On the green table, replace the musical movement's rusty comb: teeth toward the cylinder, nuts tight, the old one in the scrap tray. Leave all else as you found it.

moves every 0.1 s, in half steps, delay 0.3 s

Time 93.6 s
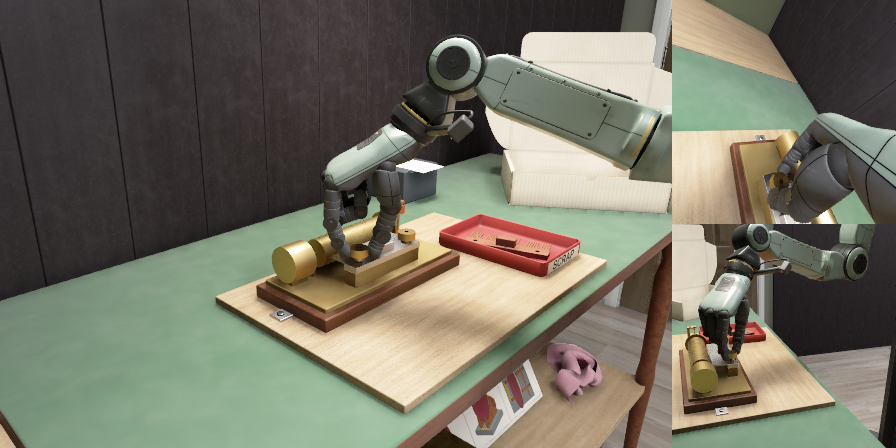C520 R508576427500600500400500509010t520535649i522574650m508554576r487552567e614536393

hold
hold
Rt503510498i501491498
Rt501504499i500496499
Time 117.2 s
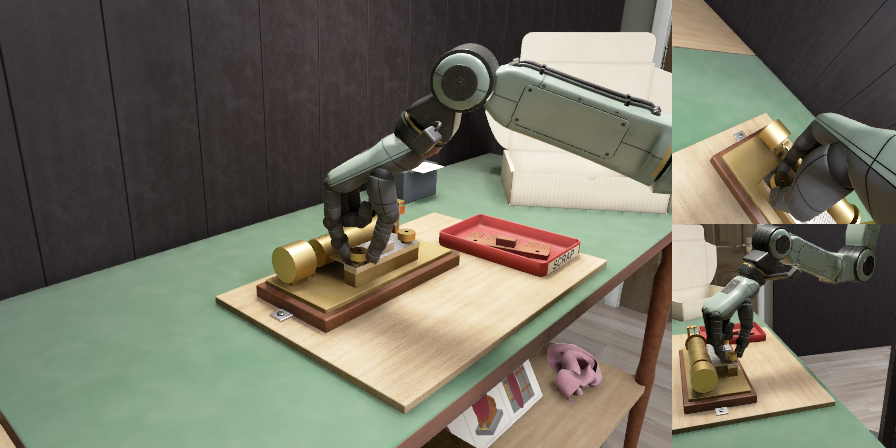C520 R508578427500600499416500554006t517538648i524575650m508552583r487549574e616537388

R500498500502568498500t511526491m500500496r500501497
R500500502500572500500
R502498502500576500500t514526491m500501498r500501497
R502498500500576498500
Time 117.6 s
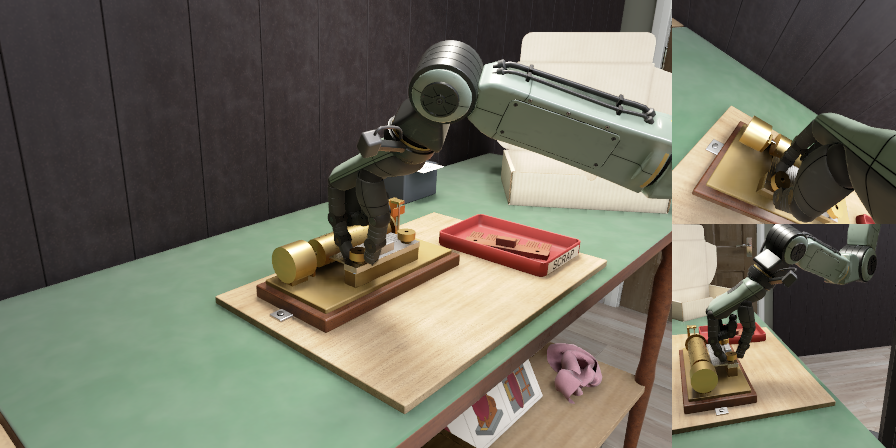C520 R508578427500600500452500588006t513538648i525574650m508552578r487550571e609536386

R502498500500552498500t517527491m500502499r499501498
R502498502500522498500
Rt519527491
hold
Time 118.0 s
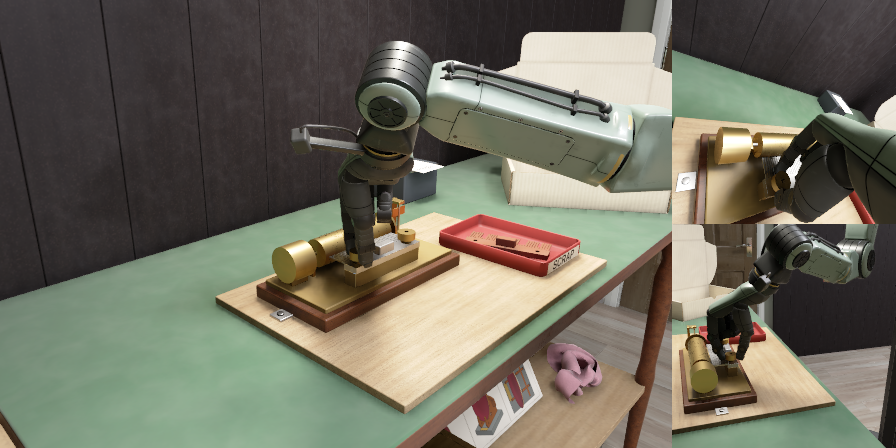C520 R507578427499600500499500600006t511538648i526574650m508553576r486551568e597531386

R502498500500500500500t521528490i499476490
hold
hold
Rt517528490i503477492
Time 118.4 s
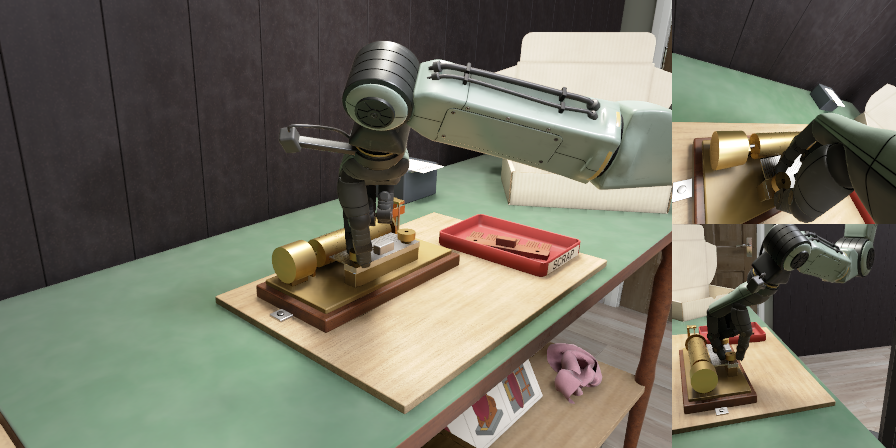C520 R507578427500600500501500600007t512538648i525574650m508554576r486551567e596531386

hold
hold
hold
hold
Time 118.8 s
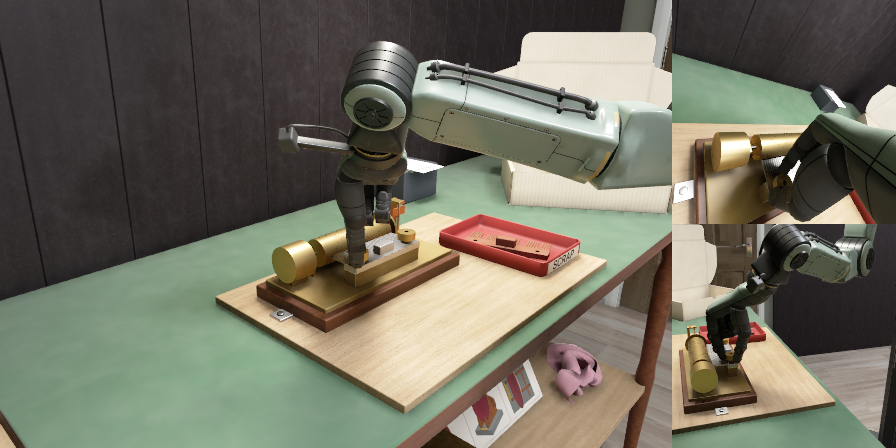C520 R507577427500600500501500600008t520538649i523574650m508554576r486551567e596531386

Rt510521494i502482494
R508500501t504507498i500494498
Rt500499500i499500500
R506500501498502498500i499501500
Rt501500500i499501500
R502500500500502500500t500500499
